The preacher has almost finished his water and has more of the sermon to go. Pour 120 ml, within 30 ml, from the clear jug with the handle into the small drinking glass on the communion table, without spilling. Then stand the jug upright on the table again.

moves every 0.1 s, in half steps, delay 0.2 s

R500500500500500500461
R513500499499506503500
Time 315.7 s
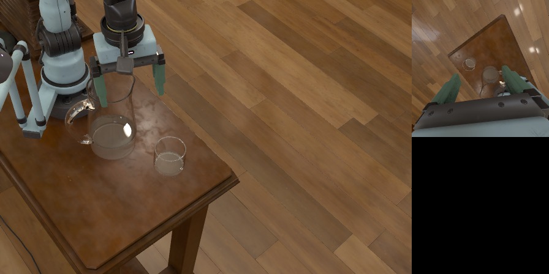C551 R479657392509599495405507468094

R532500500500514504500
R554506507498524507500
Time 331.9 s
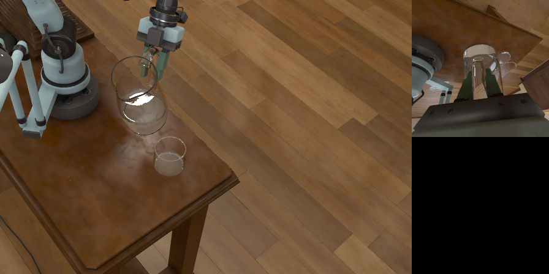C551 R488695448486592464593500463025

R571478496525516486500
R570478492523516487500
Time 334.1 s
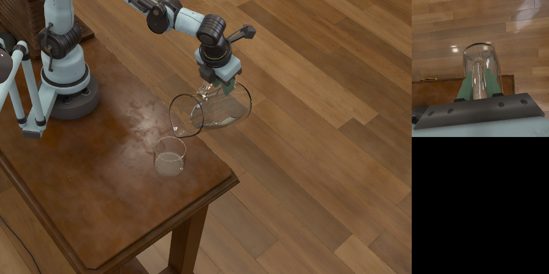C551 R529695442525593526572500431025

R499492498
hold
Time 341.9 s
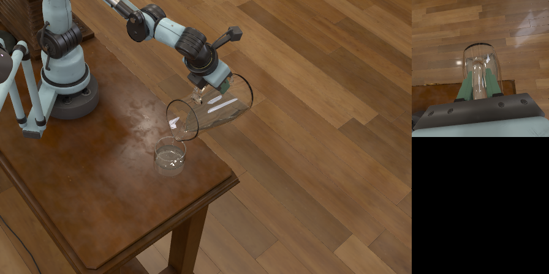C551 R526691439538584539572500431025

hold
hold
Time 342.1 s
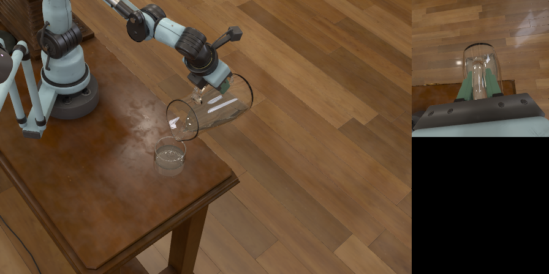C551 R526691439538584539572500431025

hold
hold
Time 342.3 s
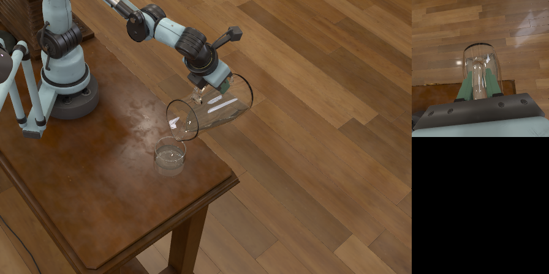C551 R526691439538584539572500431025

hold
hold
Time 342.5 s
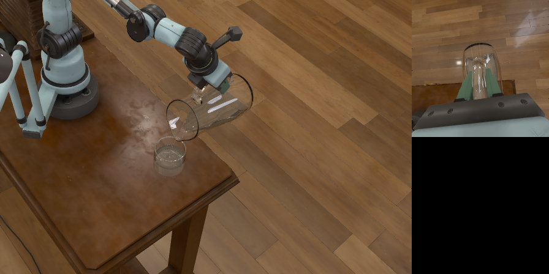C551 R526691439538584539572500431025

hold
hold
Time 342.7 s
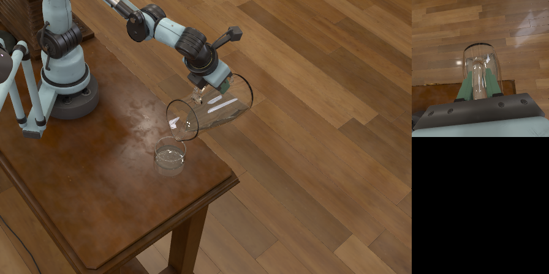C551 R526691439538584539572500431025

hold
hold
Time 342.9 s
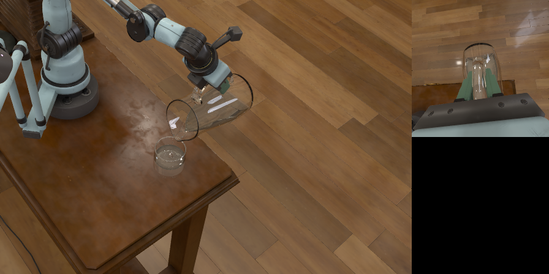C551 R526691439538584539572500431025

hold
hold
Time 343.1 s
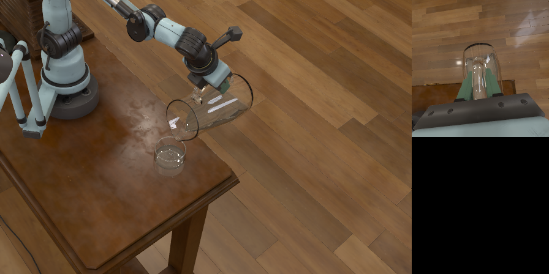C551 R526691439538584539572500431025

hold
hold
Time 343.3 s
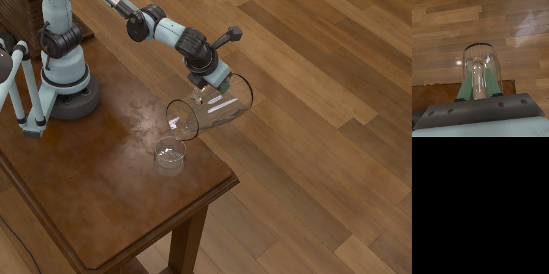C551 R526691439538584539572500431025

hold
R503500503497500503500
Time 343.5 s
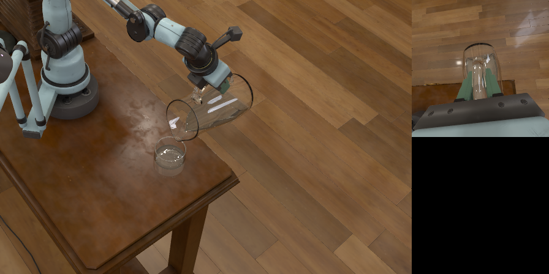C551 R526691439538584539572500431025

R507506506494500507500
R508510510489500511500
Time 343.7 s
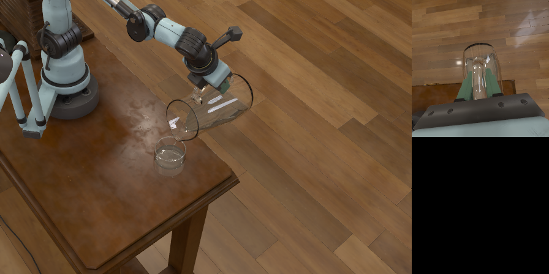C551 R526691440537585538572500431025

R508508510484500515500
R495500504481496518500
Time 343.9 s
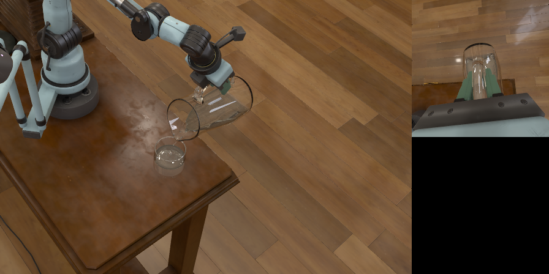C551 R527693441533588535572500431025

R477488496479492519500
R458480493478488519500
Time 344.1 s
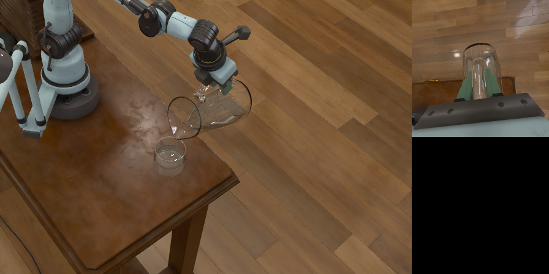C551 R527694441526592528573500431025

R445478496477484518500
R437484503477482518500
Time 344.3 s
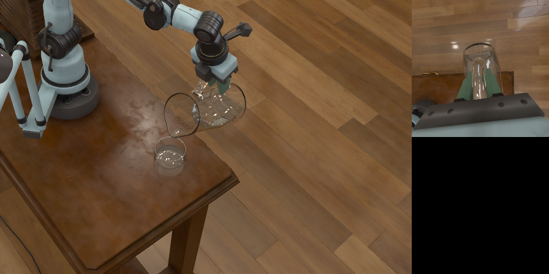C551 R523692441518596521576500434025

R438490511475484518500
R437496516475484518500
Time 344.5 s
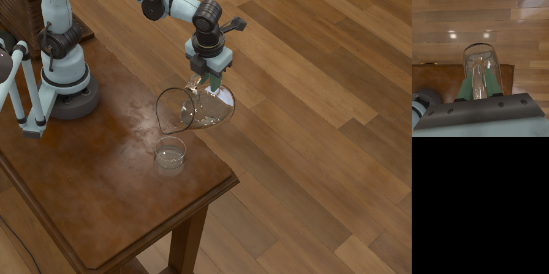C551 R517691441511599513580499440025

R436500518475482518500
R439502519474482516500
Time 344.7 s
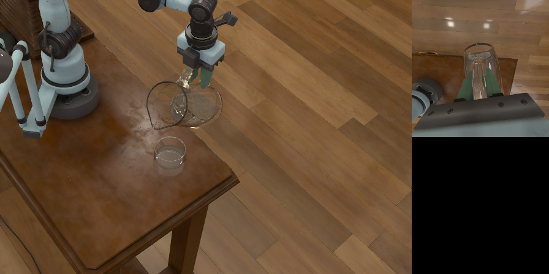C551 R512691442505600506582499443025

R441502519472484515500
R442504516472484515500
